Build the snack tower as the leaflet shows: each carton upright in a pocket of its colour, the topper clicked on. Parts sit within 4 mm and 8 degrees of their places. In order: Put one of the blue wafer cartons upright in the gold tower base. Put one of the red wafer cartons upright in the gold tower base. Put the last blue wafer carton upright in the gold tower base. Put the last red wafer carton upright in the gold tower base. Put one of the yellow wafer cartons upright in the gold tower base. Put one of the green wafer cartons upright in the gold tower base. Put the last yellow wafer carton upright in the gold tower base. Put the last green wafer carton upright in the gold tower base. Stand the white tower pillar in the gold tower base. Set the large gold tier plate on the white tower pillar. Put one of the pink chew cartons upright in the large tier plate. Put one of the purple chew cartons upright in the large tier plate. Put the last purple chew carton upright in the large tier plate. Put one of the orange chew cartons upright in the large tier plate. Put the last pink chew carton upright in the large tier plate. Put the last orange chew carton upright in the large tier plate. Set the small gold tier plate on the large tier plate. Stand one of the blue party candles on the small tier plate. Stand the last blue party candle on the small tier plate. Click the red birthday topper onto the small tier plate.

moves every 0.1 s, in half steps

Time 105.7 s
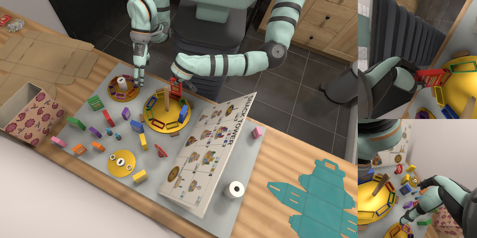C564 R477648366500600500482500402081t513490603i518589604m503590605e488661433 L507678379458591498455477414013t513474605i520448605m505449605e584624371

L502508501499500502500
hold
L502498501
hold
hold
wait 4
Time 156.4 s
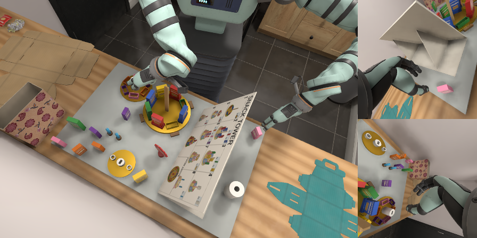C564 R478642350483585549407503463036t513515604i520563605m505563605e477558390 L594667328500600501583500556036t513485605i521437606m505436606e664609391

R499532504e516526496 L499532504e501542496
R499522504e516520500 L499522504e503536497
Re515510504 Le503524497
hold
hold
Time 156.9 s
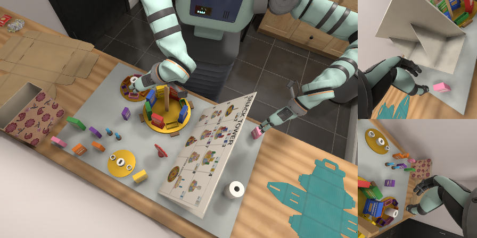C564 R478647350483585549407503463036t513515604i520563605m505563605e480562391 L594672328500600501583500557036t513485605i521437606m505436606e665616391

L497496503
hold
hold
R498492499500498500500
R499484498498496499500e492500500
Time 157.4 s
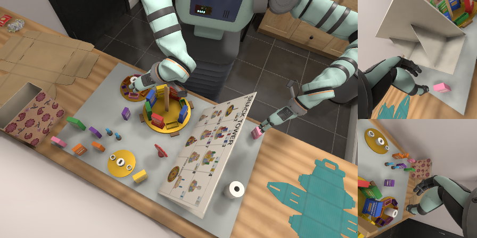C564 R478646350483585549407502463036t513515604i520563605m505563605e480561391 L594672329500600501583500556036t513485605i521437606m505436606e665616391

R498488483498484499500e477514492
R499500463500470500500e461534482
R500516446499458502500e453552473
R498528437498450501500e460558471
R499534434498448499500e465556476
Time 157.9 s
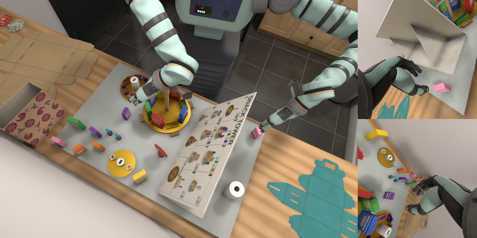C564 R478648338468585541423502437036t513515604i520563605m505563605e471570387 L594672329500600501583500556036t513485605i521437606m505436606e665616391

R499534434498448499500
R498532435498446499500
R498534435498446499500
R498534435496446499500
R496534435496444499500
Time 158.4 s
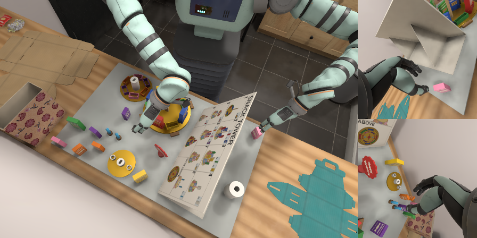C564 R477658319452586521462501407036t513515604i520563605m505563605e463584382 L594672329500600501583500556036t513485605i521437606m505436606e665616391

R495534433498444499500
R497534433499444498500
R496534435497446497500
R496534435496446499500
R496534435498444499500
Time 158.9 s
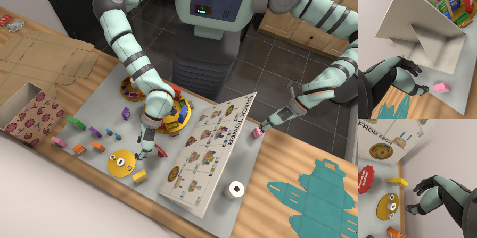C564 R477667299449586495512501401036t513515604i520563605m505563605e457598381 L594672329500600501583500556036t513485605i521437606m505436606e665616391

R496534437499446498500
R497532441499450498500
R497530448499456498500
R497530464496470499500
R496530482496484499500
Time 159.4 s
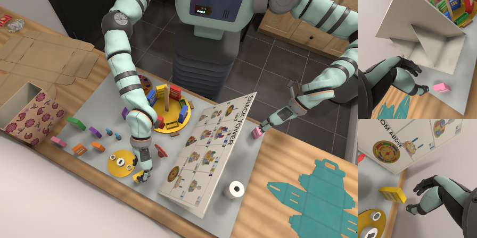C564 R476677283456586475550501414036t513515604i520563605m505563605e460612379 L594672328500600501583500556036t513485605i521437606m505436606e665616391

R497520495498492499500
R499510502
hold
R499500504
hold
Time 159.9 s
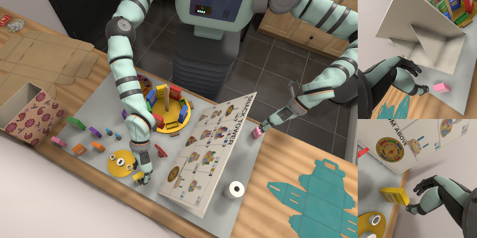C564 R476680282457586473553500415036t513515604i520563605m505563605e461615379 L594672329500600501583500556036t513485605i521437606m505436606e665616391

hold
hold
hold
R500496506
hold
R498496506
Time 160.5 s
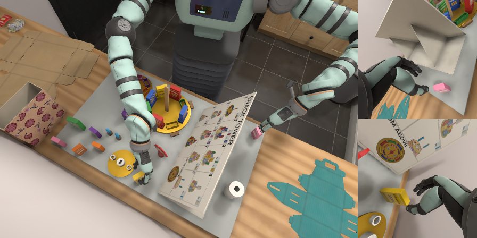C564 R476680282457586473553500415036t513515604i520563605m505563605e461615379 L594672329500600501583500556036t513485605i521437606m505436606e665616391

hold
hold
R498508506t500502500i500499500m500498500
R498520506501500498500t500505500i500496500m500495500
R498528506t500505500e513520497
R501530504t500505500i500496500m500495500e518522496
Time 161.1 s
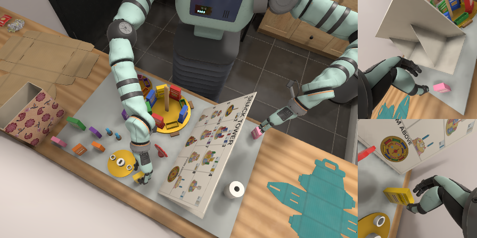C564 R476685282458587474553500415028t513519604i520560605m505559605e462618379 L594672329500600501583500556036t513485605i521437606m505436606e665616391

R501526504t500504500i500496500m500495500e515524498
R499520504t500504500i500496500m500495500e514522502
Rt500504500i500496500m500495500
R498500506498500499500t500504500i500496500m500495500
Rt500504500i500496500m500495500
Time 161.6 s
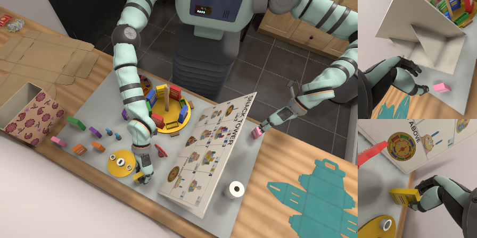C564 R476690282458587473553500415018t513524605i520555605m505553605e464621378 L594672329500600501583500556036t513485605i521437606m505436606e665616391

Rt500499500i500496500m500500499
R499496504i500496500m500501499
Rt500503499i500501500m500498499
Rt501509498i499499499m500495499
Rt501514497i499497499m500494499
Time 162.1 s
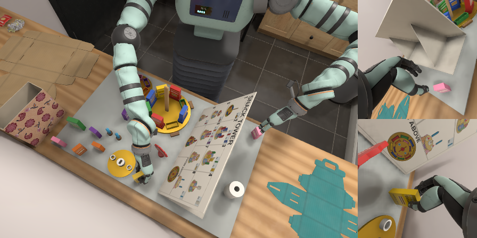C564 R476690282458587473553500415015t513524605i520552605m506551605e464621378 L594672329500600501583500556036t513485605i521437606m505436606e665616391

R498494506t501514496i499495498m499493497
R498486506i499494498
R500474506m499492497
R504450509
R504428516502502501500
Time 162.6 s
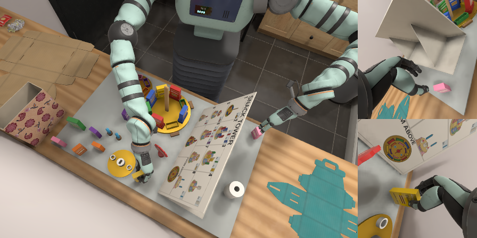C564 R476686283458587473553499415013t513526604i520552605m505551605e461617379 L594672329500600501583500556036t513485605i521437606m505436606e665616391

R513412530504504499500
R522408549507506498500
R535428571511508499500e475420516
R545456588513510499500e485428517
R548478595515512500500
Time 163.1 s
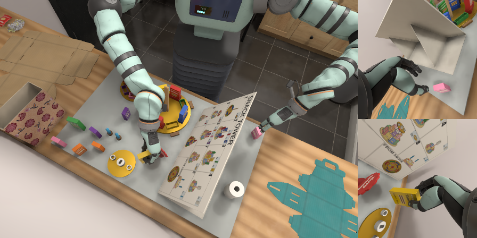C564 R484665298457588481548505412013t513526604i520552605m505551605e453596383 L594672329500600501583500556036t513485605i521437606m505436606e665616391

R549490598515514498500
R550496600515514498500
R550498600517512498500t500512497
R549508596517512498500
R547522591515512498500e526482494
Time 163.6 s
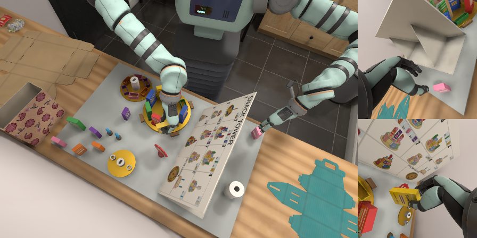C564 R498665324457590498538516409013t513526605i520552605m505551605e454586385 L594672329500600501583500556036t513485605i521437606m505436606e665616391

R535542571511510499500
R524556550508506500500
R511554528
R503542511502502499500
R499524504
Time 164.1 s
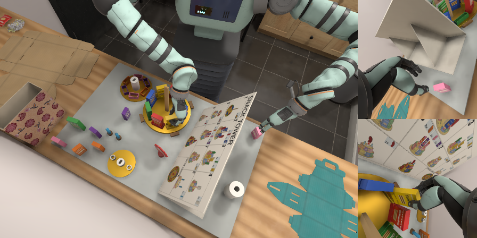C564 R504678336457590506533521408013t513526605i520552605m505551605e459590382 L594672328500600501583500556036t513485605i521437606m505436606e665616391

R499510504
Rt499512496i500496499
hold
hold
hold
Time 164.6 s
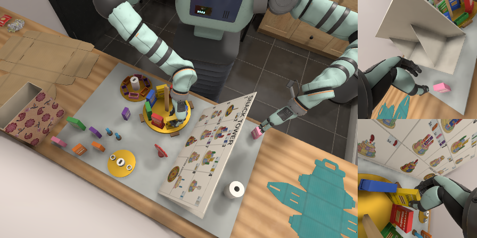C564 R504679336458590506533521408013t512526605i520552605m505551606e459591381 L594672329500600501583500556036t513485605i521437606m505436606e665616391

hold
hold
hold
R498496499
hold
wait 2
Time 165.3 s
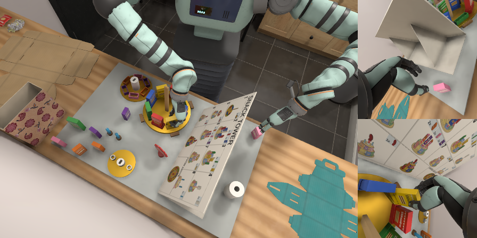C564 R504679335458590506533521408013t512526604i520552605m505551606e459591381 L594672329500600501583500556036t513485605i521437606m505436606e665616391

R498498501498494501500
R498498501498488501500m500492496
R498502501
R498506501
R495512495
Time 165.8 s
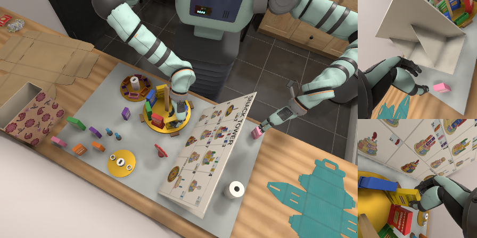C564 R503680335457590503537521410013t512526604i520552605m505551605e458593381 L594672329500600501583500556036t513485605i521437606m505436606e665616391

R494516492498500501500
R498516506484500504500
R502516523471500507500
R505518528467500508500
R506516524471498507500
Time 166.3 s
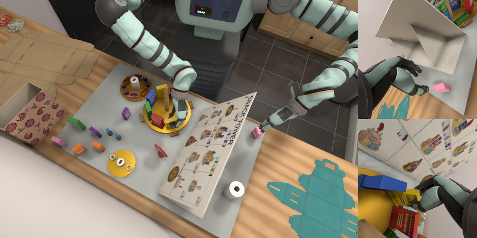C564 R504686337453587488537507407013t512526604i520552605m505551605e460597380 L594672329500600501583500556036t513485605i521437606m505436606e665616391

R504508516482498504500
R500502506
hold
hold
Rt500509497i499497499m500494497
R498496501t500503499i500499500m500498499
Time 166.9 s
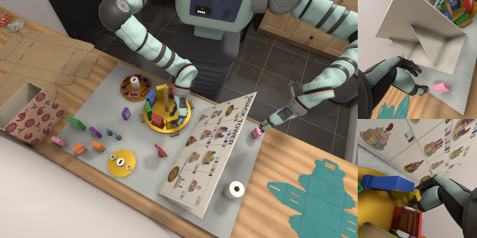C564 R504687338452585481537500407014t512525604i520552605m506551605e461600379 L594672329500600501583500556036t513485605i521437606m505436606e665616391

Rt500499500i500501500m500501500
Rt500499500i500502500m500501500
R499494504t500499500i500502500m500502500
R499492504t500498500i500503500m500502500
R499488502t500495500i500506500m500507500
R498480501t500492500i500509500m500510500
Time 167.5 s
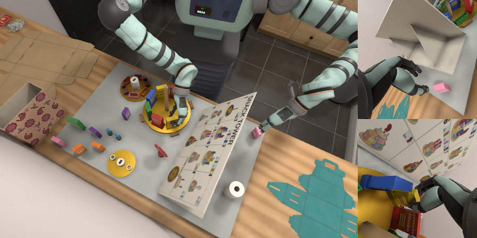C564 R504686338452585481537500407021t512522605i520556605m506555605e460599379 L594672329500600501583500556036t513485605i521437606m505436606e665616391

R495454503500502500500e498462508
R487428503e492442516
R461420500500508500500t501498500
R432426499500514500500
R407444499500518500500
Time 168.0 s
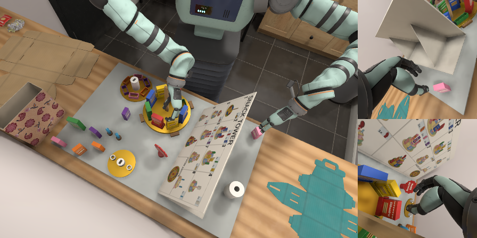C564 R496669338451585483532500405035t513515604i520563605m506563605e453585386 L594672329500600501583500556036t513485605i521437606m505436606e665616391

R393466497500522500500
R389484498500522500500
R389492498500522500500e448494542
R389494498500524500500
R391496498500522500500
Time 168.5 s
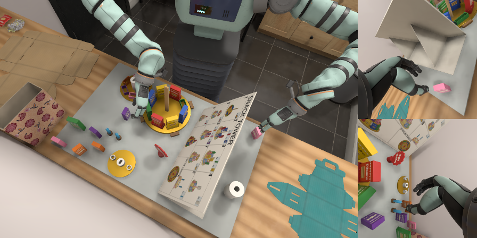C564 R466664337449586494512500401035t513515605i520563605m506563605e436582398 L594672329500600501583500556036t513485605i521437606m505436606e665616391

R391498498500522500500
R389496498500522500500
R389496496500522500500
R389496496500522500500e476506529
R389498498499522502500e482506522
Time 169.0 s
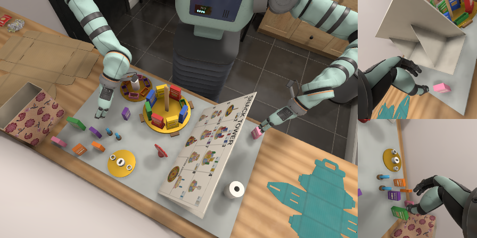C564 R436664335450586505491501400035t513515605i520563605m506563605e426584409 L594672329500600501583500556036t513485605i521437606m505436606e665616391

R389500498498522501500e483512518
R393508499498522499500e487516511
R399522498500520500500
R418540497500516500500
R444552500499512502500
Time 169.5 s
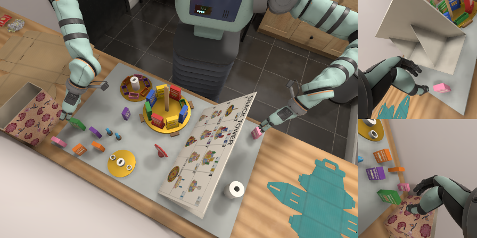C564 R408670335452587515472501404035t513515605i520563605m506563605e422589411 L594672329500600501583500556036t513485605i521437606m505436606e665616391

R471550501498506501500
R492540500
R499524502
R501510502500500500500
hold
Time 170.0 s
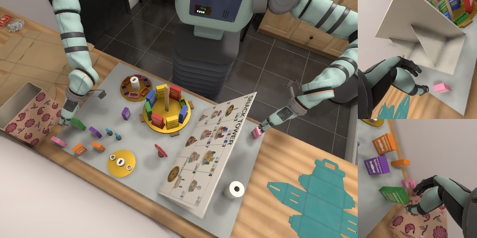C564 R404680334452586516469500405035t513515605i520563605m506563605e423596409 L594672329500600501583500556036t513485605i521437606m505436606e665616391

R501498502
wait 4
R501496502
hold
hold
R504508501500498500500t500503500i500498500m500497500
R504520501t500506500i500496500m500495500
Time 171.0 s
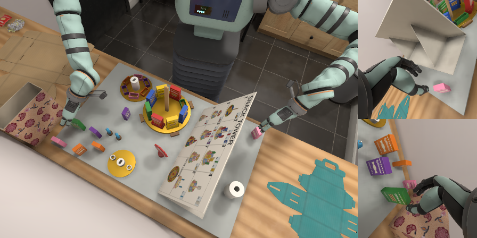C564 R404681334452586515470500405035t513515605i520563605m506563605e423596408 L594672329500600501583500556036t513485605i521437606m505436606e665616391

R502530501i500496500m500495500
R500534500t500505500i500496500m500495500
R499528502t500504500i500496500m500495500e507516487
R501520502t500504500i500496500m500495500e507512489
R501510502t500504500i500496500m500495500e504510493
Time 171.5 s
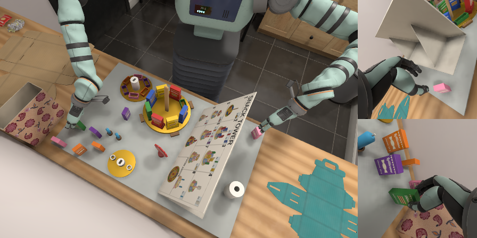C564 R404689334452586515470500405019t513524605i520556605m506554605e424601405 L594672329500600501583500556036t513485605i521437606m505436606e665616391

Rt500504500i500496500m500495500e503504495
Rt500502500i500496500m500499500
Rt500499500i500496501
Rt500502499i500501500m500498499
Rt500507498i499499499m500495498
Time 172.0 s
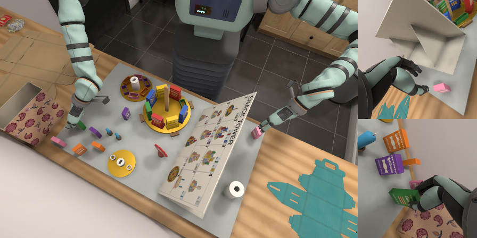C564 R404690334452586515470500405016t513524605i520553606m506552605e424601405 L594672329500600501583500556036t513485605i521437606m505436606e665616391

Rt501513497i499497498m499494498
Rt501514496i499494498m499493497
R501494502
R501486502
R499474502
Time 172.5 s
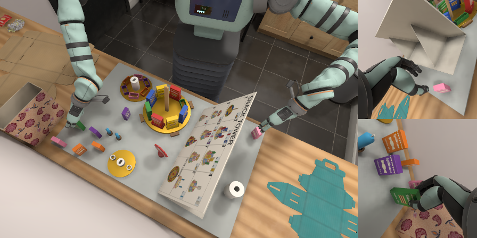C564 R404689334452586515470500405013t513527604i520553605m505551605e424600405 L594672329500600501583500556036t513485605i521437606m505436606e665616391

R499448502t500511497
R501422502
R501398504
R503386505500498500500e495442534
R512384511500492500500e496442540
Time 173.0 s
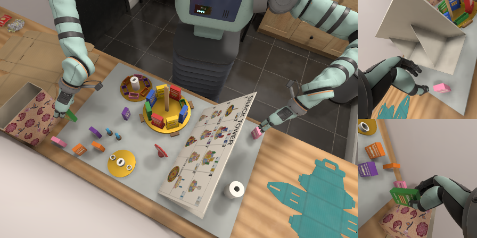C564 R405664334452587514472500404013t513526604i520552605m505551605e422589413 L594672329500600501583500556036t513485605i521437606m505436606e665616391

R524390519501486498500
R542410530502476499500
R558430538504466499500
R567452544505460497500
R572468548505458497500
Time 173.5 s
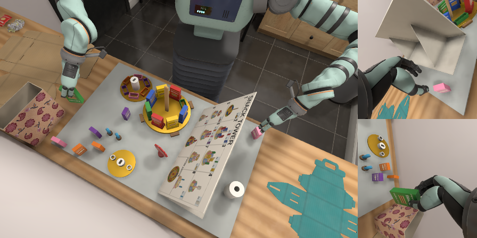C564 R419644343451587502500502400013t513526604i520552605m505551605e418580430 L594672329500600501583500556036t513485605i521437606m505436606e665616391

R576480549505456497500
R576488549505456497500
R577492545507456498500
R578492543507454498500
R581492540507454498500
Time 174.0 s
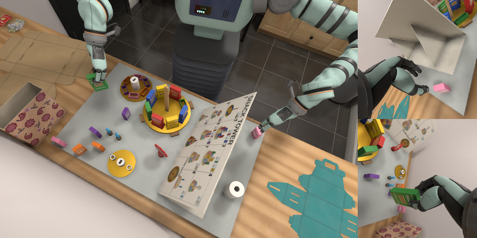C564 R440641355454588486541507409013t513526604i520552605m505551605e414581443 L594672329500600501583500556036t513485605i521437606m505436606e665616391

R581492538507454498500e501494513
R582492534506454500500
R581492531506454500500
R584492528506454500500
R585492524506452502500
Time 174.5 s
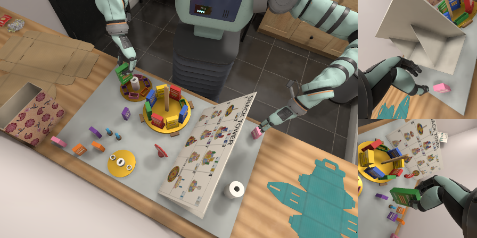C564 R460640362462589473573511432013t513526604i520552605m505551605e415579444 L594672329500600501583500556036t513485605i521437606m505436606e665616391

R586492520506452502500
R585492516506454502500t499512496m500494498
R586492512506454502500e524470448
R586490510506454502500
R589492509503454503500
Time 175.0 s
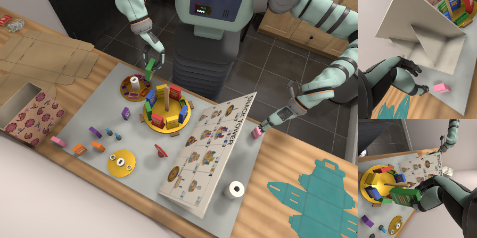C564 R486637366474589463595516474013t512527604i520552605m505552606e420572432 L594672329500600501583500556036t513485605i521437606m505436606e665616391

R588494504503454503500
R587496500503454503500
R587502500503454503500
R585514499503456503500e549498422
R581530500501458502500e551508422
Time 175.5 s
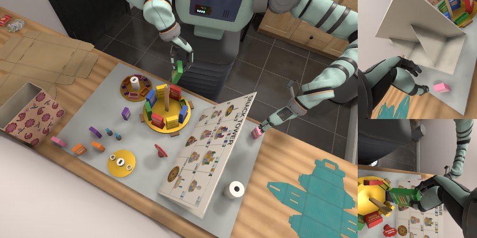C564 R510639365488590457596521516013t512527604i520552605m505552606e432569413 L594672329500600501583500556036t513485605i521437606m505436606e665616391

R566558501501464502500e547526423
R549584501499474502500
R527602501500486500500t501511497
R505610503
R497604503
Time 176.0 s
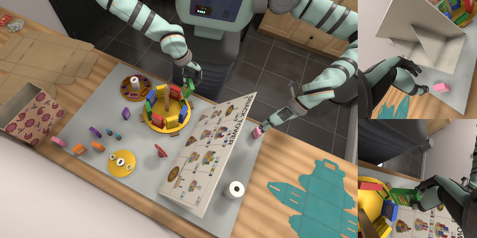C564 R520665365494590457592522532013t512526604i520552605m505552606e442579395 L594672328500600501583500556036t513485605i521437606m505436606e665616391

R497590503498500499500
R499568504
R499544504
R499524504
R497510503
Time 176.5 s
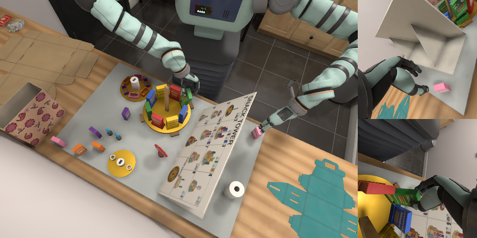C564 R520679365494590456592522532013t512526604i520552605m505552606e444592389 L594672329500600501583500556036t513485605i521437606m505436606e665616391

hold
hold
hold
R499498502
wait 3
Rt502511497
hold
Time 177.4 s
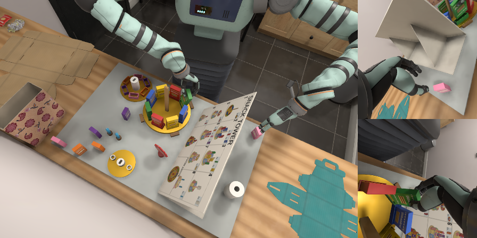C564 R520679365494590456592522532013t512526604i520552605m505552606e444593389 L594672329500600501583500556036t513485605i521437606m505436606e665616391

R497498503
hold
hold
hold
R498496501501494498500
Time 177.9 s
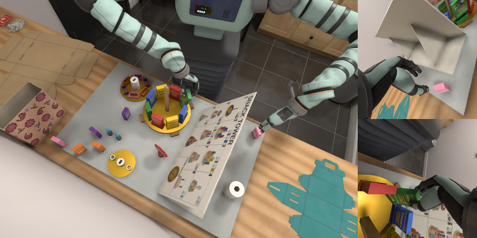C564 R519680365494590456592522533013t513526604i520552605m505551606e443593389 L594672329500600501583500556036t513485605i521437606m505436606e665616391

R494496498499488498500
R496502499
R499508502
R506512502
R509514498499500498500
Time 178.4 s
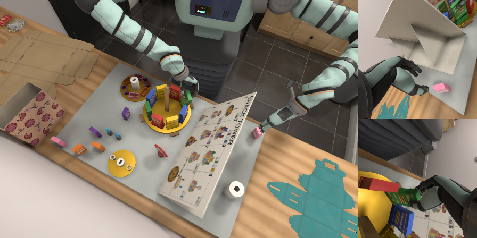C564 R520682364497589455591521537013t513526604i520552605m505551606e444593388 L594672329500600501583500556036t513485605i521437606m505436606e665616391

R496516501496500484500
R480518507493500471500
R470518511492500469500
R474518512491500473500
R486510507494500484500
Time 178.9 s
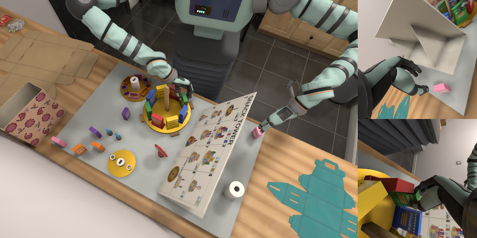C564 R516687365517585450593502536013t513526604i520552605m505551606e432605396 L594672329500600501583500556036t513485605i521437606m505436606e665616391

hold
R501500502
hold
Rt501509498i499496499m500495498 Lt500502500i499498500m501498500
Rt500503499i500499499m500498499 L496488501500498500500t500507500i499492500m501493500
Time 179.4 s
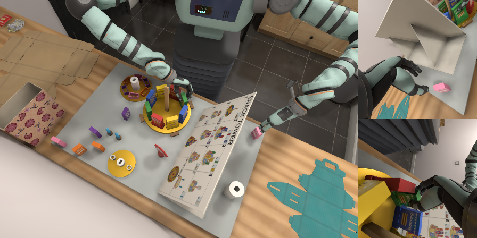C564 R516687365518584449593502536013t513526604i519552605m506551606e431606397 L594672329500600501582500557038t513486605i520435606m505435606e665616391

R499496504t500499500i500501500m500501500 L495480497502496501500t500513500i500487500m500487500
Rt500499500i500501500m500501500 L487478480505488503500t500516500i500485500m500484500
Rt500498500i500502500m500502500 L477482461510476509500
R499496502501500498500t500498500i500503500m500502500 L471492445513466512500
R499492502t500495500i500506500m500507500 L467502438513462514500
